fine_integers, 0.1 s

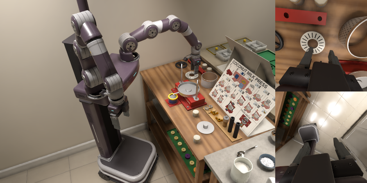R 282 -318 1084, 1 0 -100, -1 -100 0, 78. L 408 544 836, 0 -1 -100, 64 -77 0, 52. Base. Camera 741 -895 1831, -40 67 -63, 89 44 -11
28222,-31807,108411,-31407,93,-124,7837,40812,54376,83589,29504,10695,-98,5185,0,0,0

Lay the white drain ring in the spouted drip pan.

28207,-31833,108398,-31408,93,-132,7837,40769,54369,81981,29573,10738,-17,5185,1,7,-1
